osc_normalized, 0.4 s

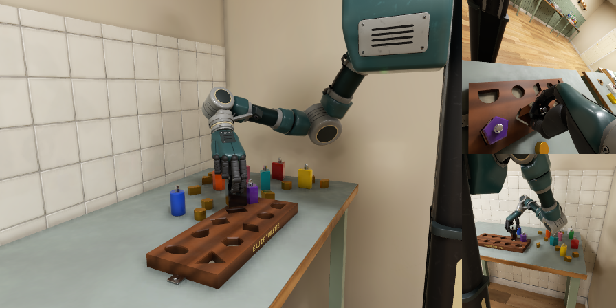R 367 43 88, 1 -1 -100, -69 72 -1, 20, tips 15 29 124, 24 64 126, 6 64 125, -11 43 56, -22 41 51. Base. Camera -19 734 316, 49 -85 -18, -87 -49 -3

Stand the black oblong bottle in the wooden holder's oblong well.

[0.000, 0.004, -0.037, 0.000, 0.000, 0.000, 0.89, 0.000, 0.000, 0.000, 0.000, 0.000, 0.000, 0.000, 0.000, 0.000, 0.000, 0.000, 0.000, 0.000, 0.000, 0.000, 0.000, 0.000, 0.000]
